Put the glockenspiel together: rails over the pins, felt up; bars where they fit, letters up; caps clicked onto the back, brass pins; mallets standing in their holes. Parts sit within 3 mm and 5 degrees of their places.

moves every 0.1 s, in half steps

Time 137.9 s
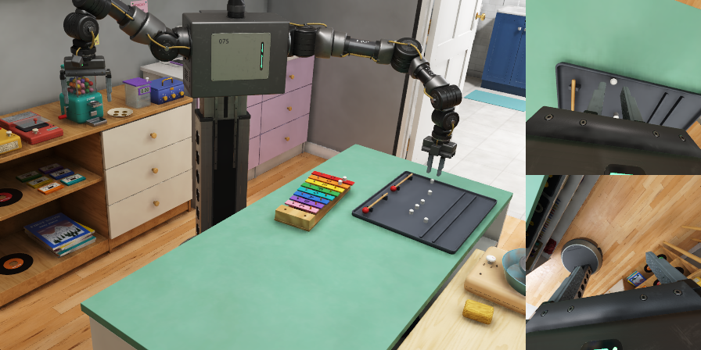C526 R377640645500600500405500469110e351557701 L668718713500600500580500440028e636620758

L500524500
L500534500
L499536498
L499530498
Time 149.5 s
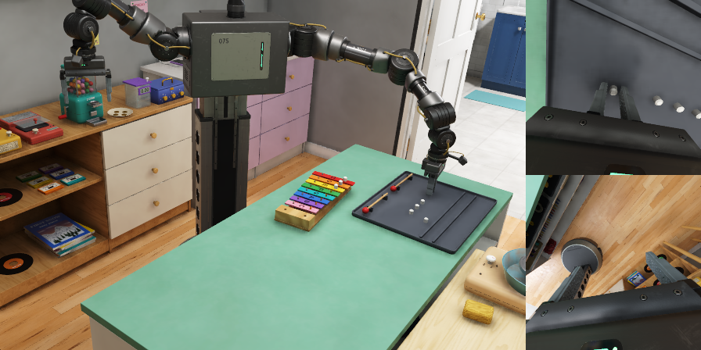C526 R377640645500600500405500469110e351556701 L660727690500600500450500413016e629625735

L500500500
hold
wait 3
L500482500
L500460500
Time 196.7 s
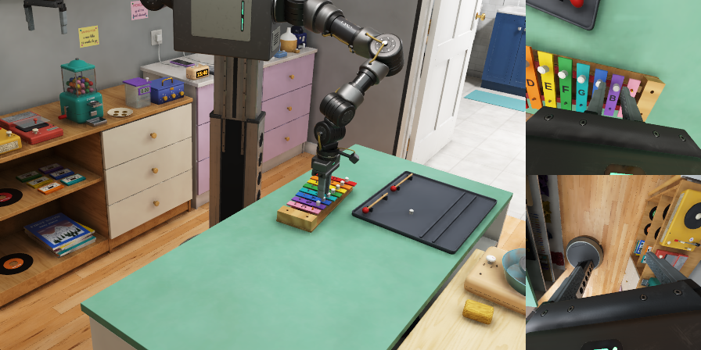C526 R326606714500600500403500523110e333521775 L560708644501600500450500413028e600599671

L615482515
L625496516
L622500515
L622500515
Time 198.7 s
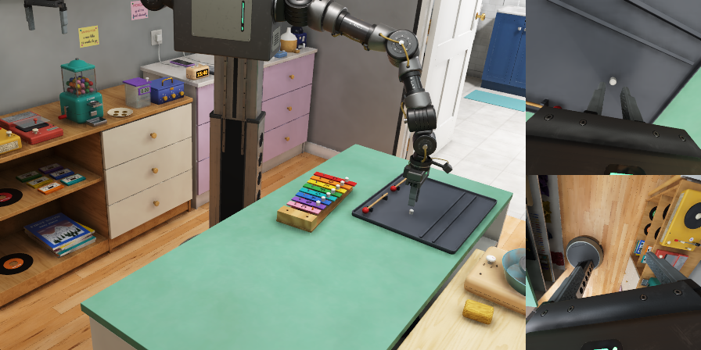C526 R327606714500600500403500523110e333521775 L634718654500600500451500413028e615600690

L500512500
L501526502
L501536502
L501536502
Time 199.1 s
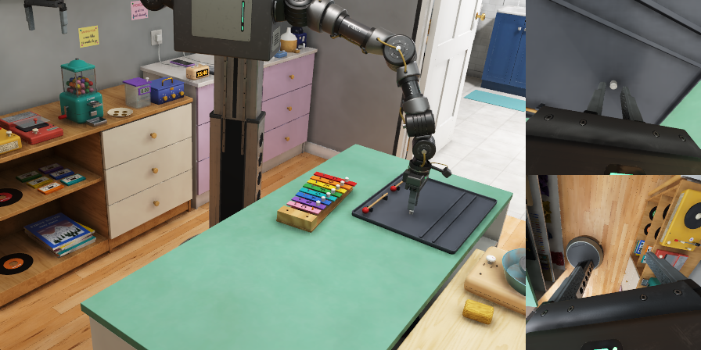C526 R327606714500600500403500523110e333521775 L634723654500600500451500413028e613603689

L500530500
L500522500
L500512500
L500506500
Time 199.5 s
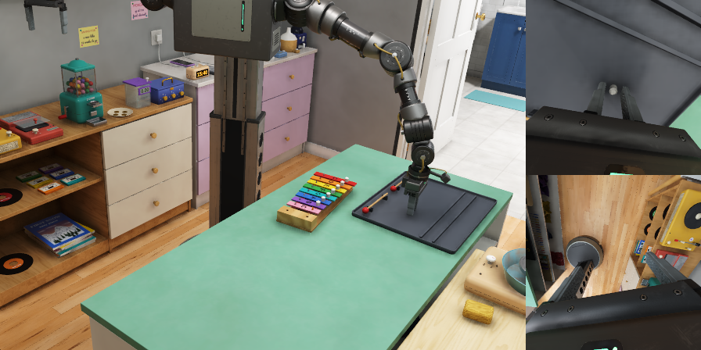C526 R327606714500600500403500523110e333521775 L634727654500600500451500413028e611607687

hold
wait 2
L500500500500500500472
hold
hold
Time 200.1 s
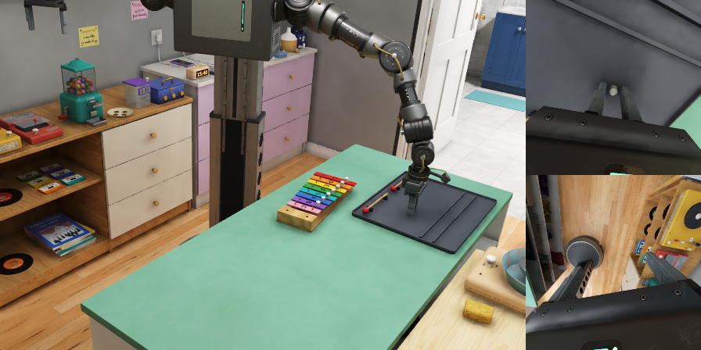C526 R327606714500600500403500523110e333521775 L635727654500600500451500413019e611608687

hold
hold
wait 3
L498480501
L498458501
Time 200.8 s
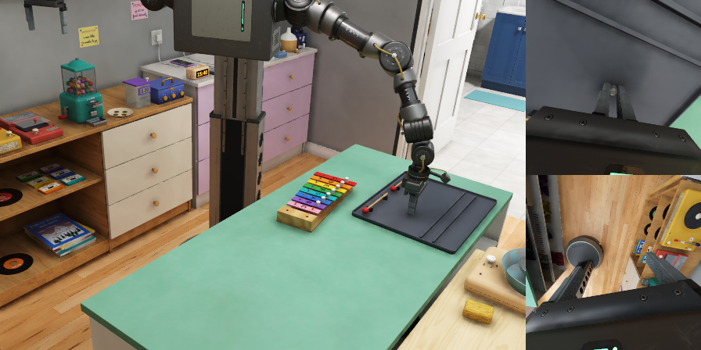C526 R327606714500600500403500523110e333521775 L634726654500600500451500413013e611607688

L497424499
L485406497
L456410491
L422430485
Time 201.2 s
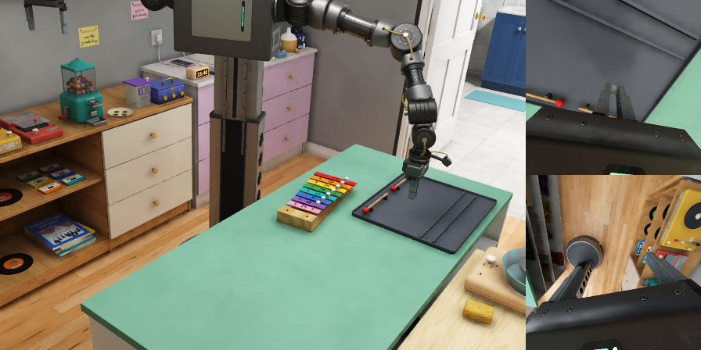C526 R327605714500600500403500523110e333521775 L631710653501600499451500413013e618594694

L395460477
L384484474e490488478
L378498473
L378500473
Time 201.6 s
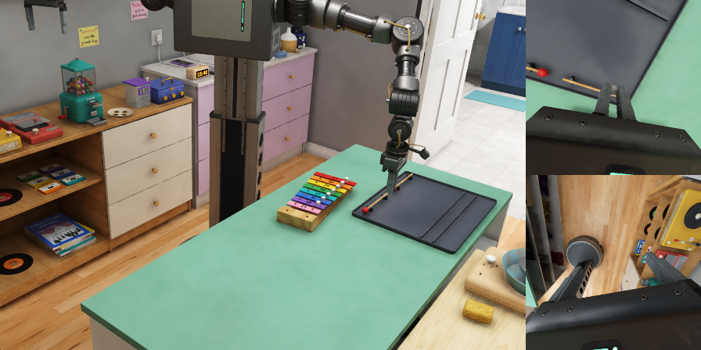C526 R327606714500600500403500523110e333521775 L610705649501600499451500413013e617591691

L381500474
L379500475
L378498473
L379498475
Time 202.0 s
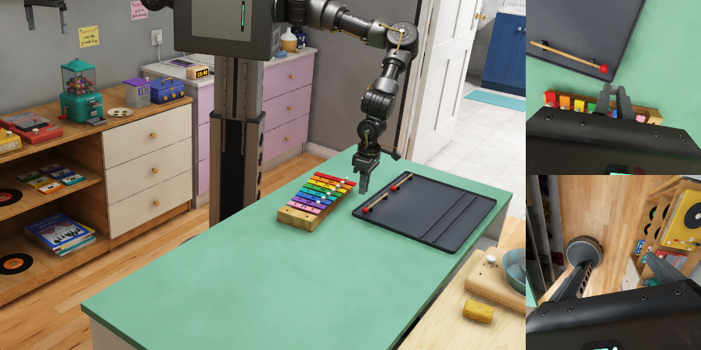C526 R327605714500600500403500523110e333521775 L587705644500600500451500413013e611594682

L381498474501500502500
L379500475e439514434
L379500475
L388504477
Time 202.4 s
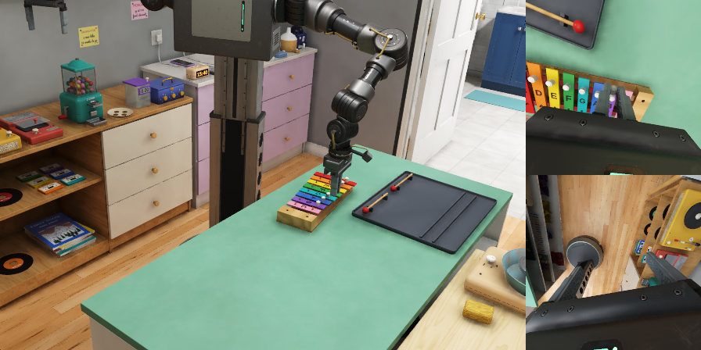C526 R327605714500600500403500523110e333521775 L564705639500600500451500413013e600597670

L411522482
L442540487
L473544493
L490534499
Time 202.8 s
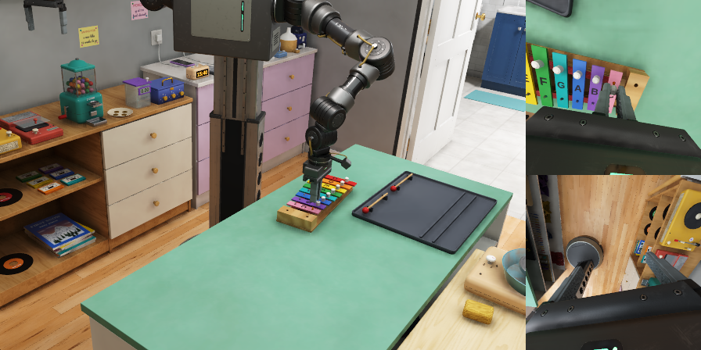C526 R326606714500600500403500523110e333521775 L550711636500600500451500413013e590602663

L500520500
L501510502
hold
hold
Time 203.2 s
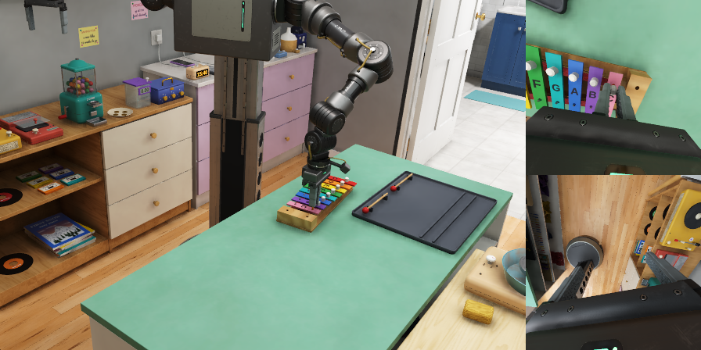C526 R327605714500600500403500523110e333521775 L550714636500600500451500413013e589604663

hold
hold
L500502500
L500504500
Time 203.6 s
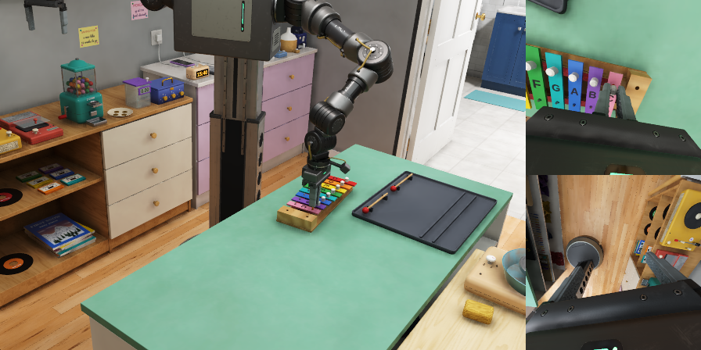C526 R327605714500600500403500523110e333521775 L550714636500600500451500413013e589604663

L498508501
L500508500
L500510500
L500512500
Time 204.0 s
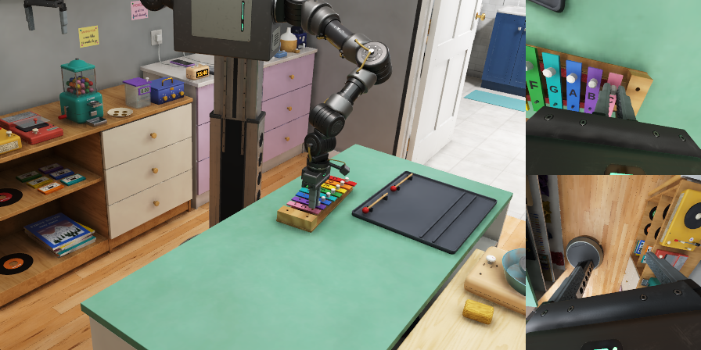C526 R327606714500600500403500523110e333521775 L550715636500600500451500413013e588605663

L500516500
L500516500
L500514500
L500514500
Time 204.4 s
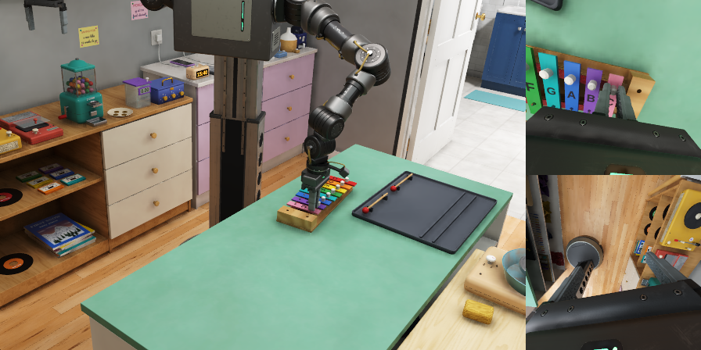C526 R326606715500600500403500523110e333521775 L550717636500600500451500413013e587606663

L500516500
L500514500
L500504500
L502496499
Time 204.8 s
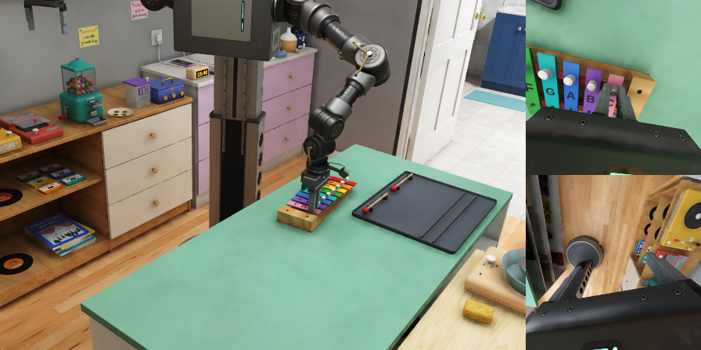C526 R327606714500600500403500523110e333521775 L550718636500600500451500413013e587607663

L500492500
L500490500
hold
hold
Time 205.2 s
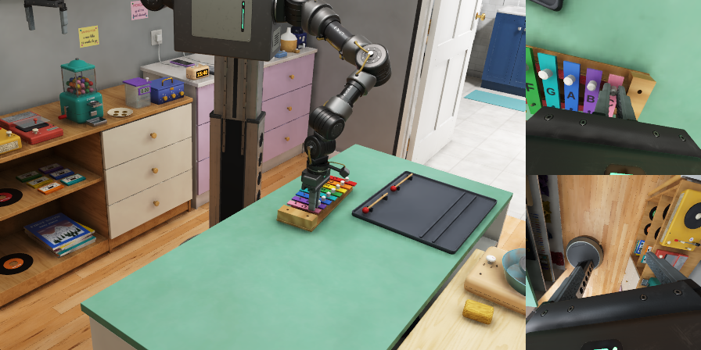C526 R327605714500600500403500523110e333521775 L550717636500600500451500413013e588606663

hold
hold
hold
L500494500500500500510
L500494500500500500509
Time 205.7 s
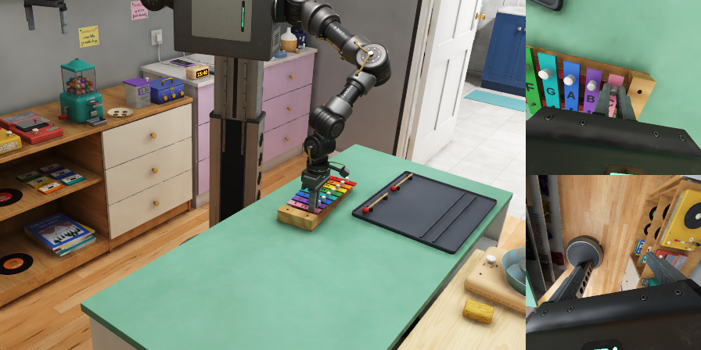C526 R327605714500600500403500523110e333521775 L550717636500600500451500413013e588606663

hold
hold
hold
hold
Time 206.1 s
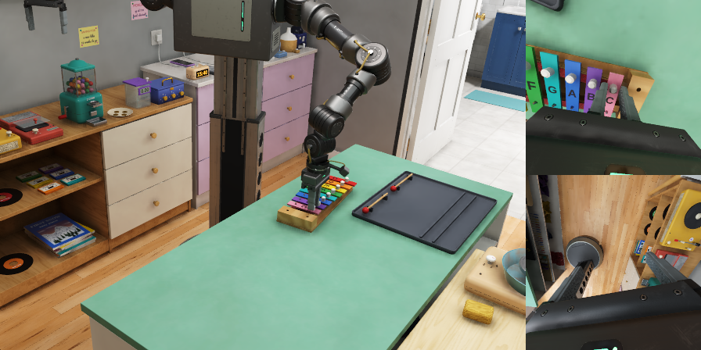C526 R326606714500600500403500523110e333521775 L550716636500600500451500413022e588606663

hold
hold
L500500500
hold
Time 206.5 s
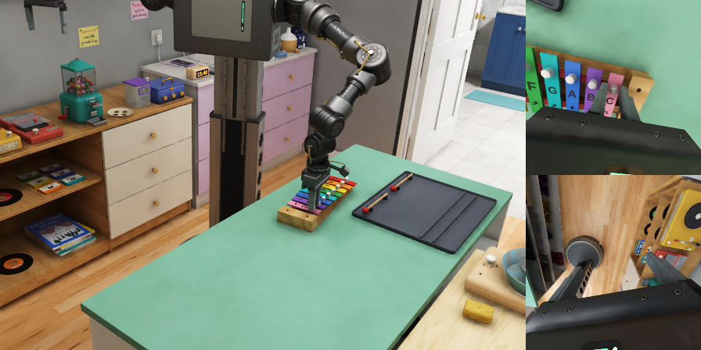C526 R327606714500600500403500523110e333521775 L550716636500600500451500413022e588606663

hold
hold
L501482502
L506462503499498498508
L531444517502492496500
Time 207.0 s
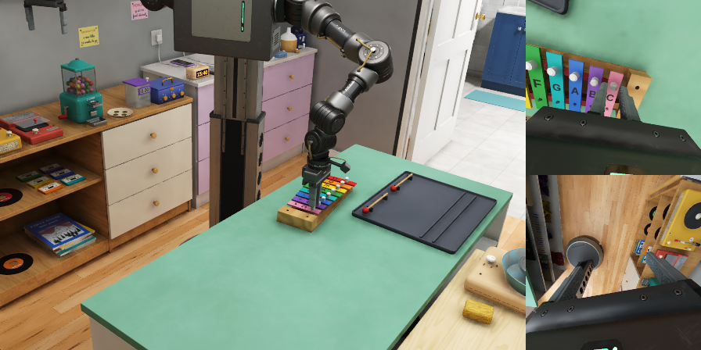C526 R327606714500600500403500523110e333521775 L551712636500600500451500413026e589604663

L560444537511480491500e541458520
L590460552520454479500e529468514
L604482560528430468500e505488501
L612498563531418457500
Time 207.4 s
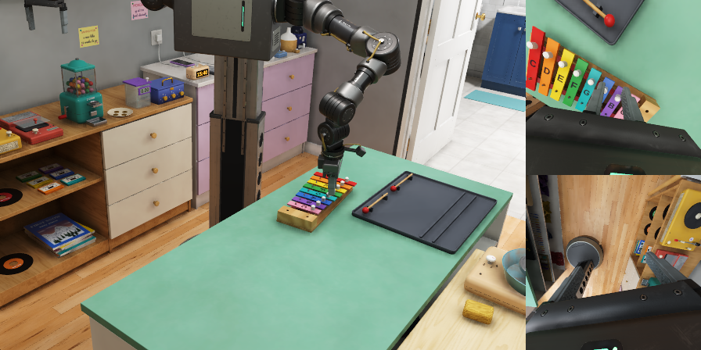C526 R327605715500600500403500523110e333521775 L568705646512598515484517403030e595598666

L613500564528416449500e477512483
L612500567524418442500e469512478
L610500566520422438500e463512475
L612500567516424431500e451520471
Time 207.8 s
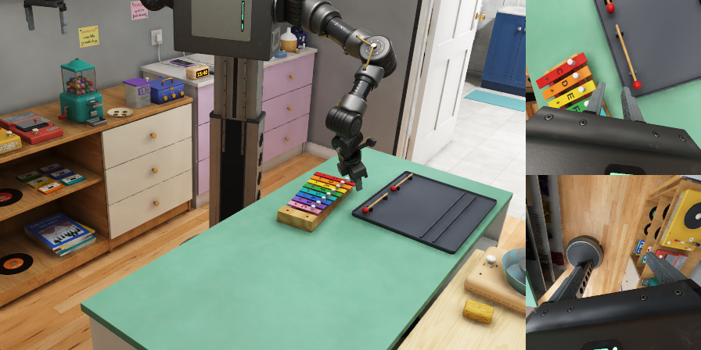C526 R327606714500600500403500523110e333521775 L589705659531585542544526414030e590600663

L613500564512430429500e448536474
L610502559507442432500
L601510555504454442500
L573532543503472461500
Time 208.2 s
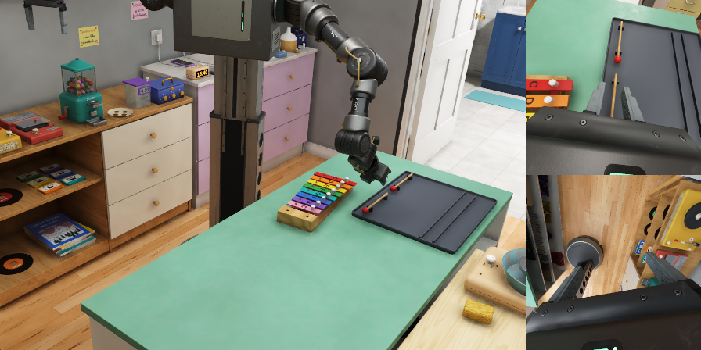C526 R327606714500600500403500523110e333521775 L609707670544567560578503438030e583609660

L543550526501488481500
L518552511
L504536502
L497520499
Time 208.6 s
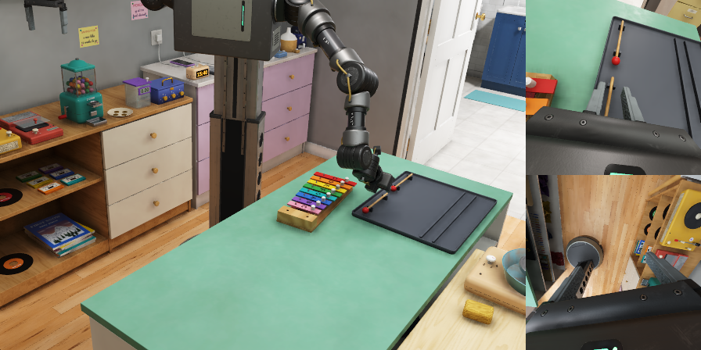C526 R327606714500600500403500523110e333521775 L613715672546564561580500440030e577619662

L499510498
hold
hold
hold
hold
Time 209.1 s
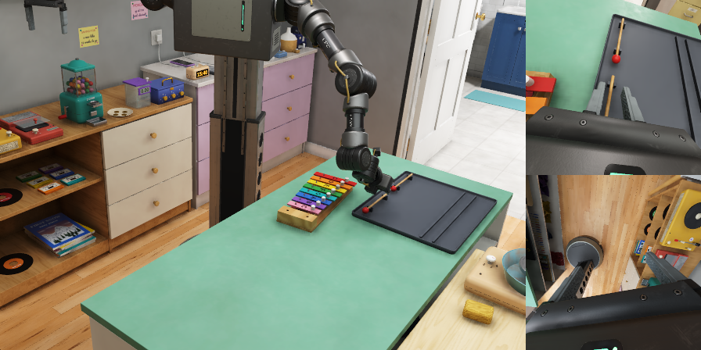C526 R327605714500600500403500523110e333521775 L613716672546564561580500440030e576621662

L498512501
L498524501
L498536501500502500500
L499536498
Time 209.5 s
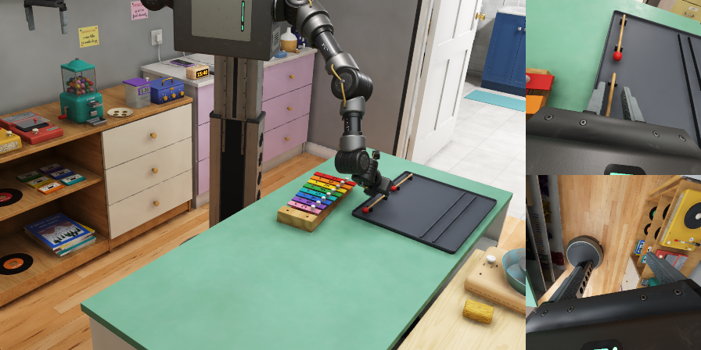C526 R327606714500600500403500523110e333521775 L613720672546564561580500440030e573625663

L499532498
L499522498
L500512500
L501508502500500500500
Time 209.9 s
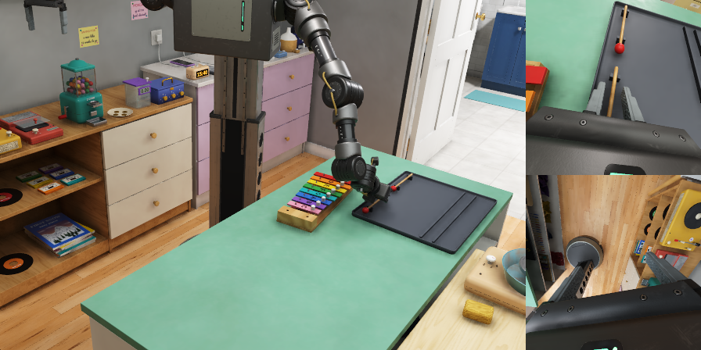C526 R327606714500600500403500523110e333521775 L613724672547564561579500439030e568631665

L500504500
hold
hold
L500500500500500500470
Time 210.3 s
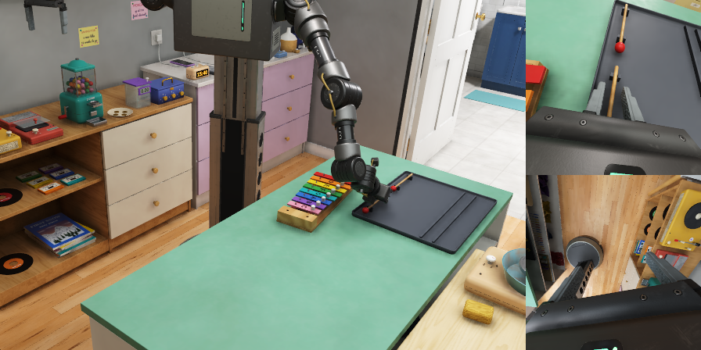C526 R327606714500600500403500523110e333521775 L613725672546564561580500439030e567632665

hold
hold
hold
hold
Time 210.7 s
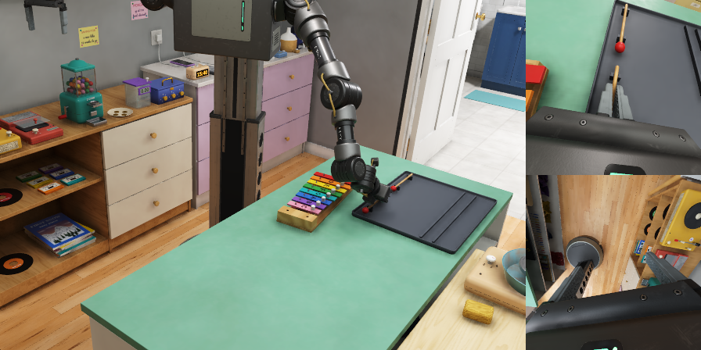C526 R327606714500600500403500523110e333521775 L612725672546564561580500439006e567632665

hold
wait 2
L501478502
L501454502
L500418500496500505500
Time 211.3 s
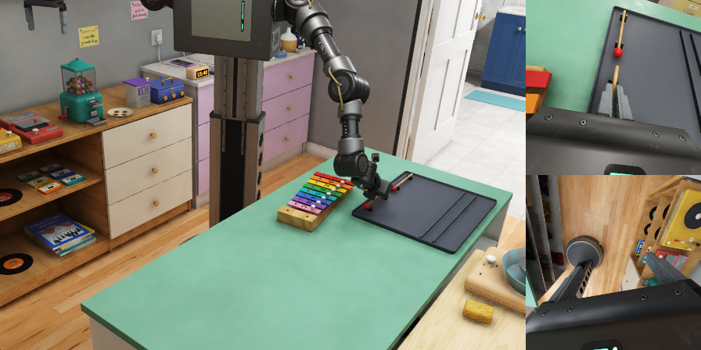C526 R327606714500600500403500523110e333521775 L613720672547565560579500439006e572627664

L495398499492500509500
L474390487478500522500
L445402476466500533500
L410432459454502545500
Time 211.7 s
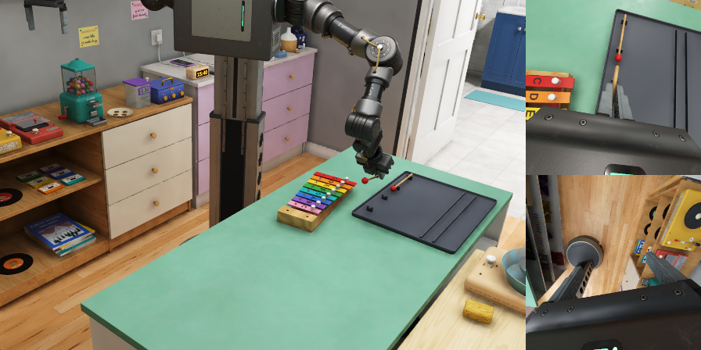C526 R327606714500600500403500523110e333521775 L606700669536580548579502438006e596601668

L377466446447502551500
L354490434440504555500
L347496426438504556500
L344500426436504557500
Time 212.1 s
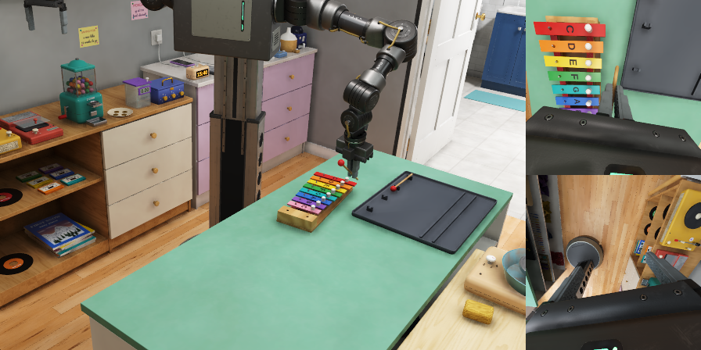C526 R327606714500600500403500523110e333521775 L579698656504599511575504434006e610592680

L345498427434504558500
L347498431434504558500
L346496429433506557500e510530526
L355498431441504550500e491542501
